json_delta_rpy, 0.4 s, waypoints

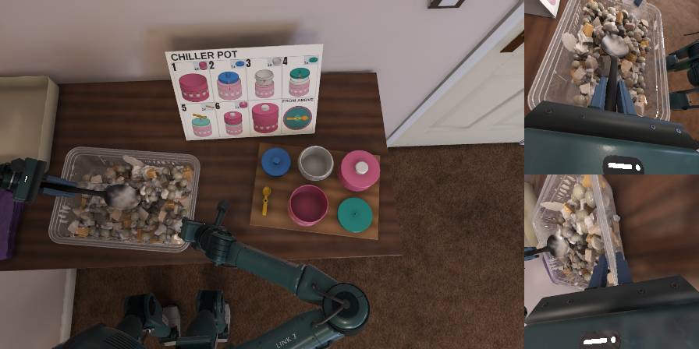R 397 -163 948, 41 50 -77, -11 -81 -58, 16. L 501 158 991, -14 -75 -65, -99 17 2, 19. Base. Camera 263 -361 1904, 26 -1 -97, -6 -100 0

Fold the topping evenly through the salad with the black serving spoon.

{"right": {"position": {"x": -0.8, "y": -0.5, "z": 1.2}, "rotation": {"roll": -0.4, "pitch": -0.5, "yaw": 0.0}, "grip": 0.00}, "left": {"position": {"x": 0.6, "y": -34.9, "z": 60.6}, "rotation": {"roll": 15.6, "pitch": -22.3, "yaw": -12.7}, "grip": 0.08}, "base": {"forward": 0.0, "left": -0.2, "turn_left": 0.0}}
